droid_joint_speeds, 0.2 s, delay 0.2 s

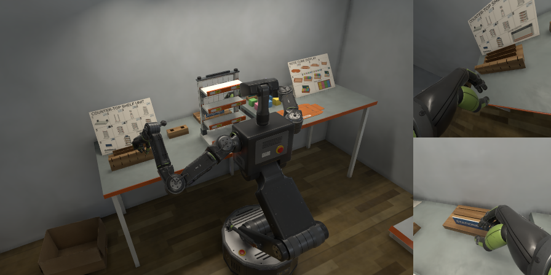R joints 99 33 -106 60 119 -33 30, 700 -138 873, 5 64 -77, 100 -4 3, 22, tips 15 28 124, 21 65 125, 4 66 125, -13 66 121, -28 68 109. L joints 131 113 -89 114 71 -94 24, 294 580 942, 9 3 -100, -86 -50 -9, 16, tips 15 -32 124, 23 -62 125, 6 -63 125, -10 -40 66, -22 -39 60. Torso joints 240. Base. Camera -1017 736 1798, 78 -32 -53, -42 -91 -7

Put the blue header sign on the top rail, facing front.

[-0.21, -0.66, 0.31, -1.07, 0.14, -0.27, -0.47, 0.77, 0.000, 0.000, 0.000, 0.000, 0.000, 0.000, 0.000, 0.000, 0.000, 0.000, 0.000, 0.000, 0.000, 0.000, 0.000, 0.00, 0.00, 0.01, 0.01, 0.00, -0.01, 0.01, 0.83, 0.000, 0.000, 0.000, 0.000, 0.000, 0.000, 0.000, 0.000, 0.000, 0.000, 0.000, 0.000, 0.000, 0.000, 0.000, 0.000, 0.000, 0.000, 0.00]
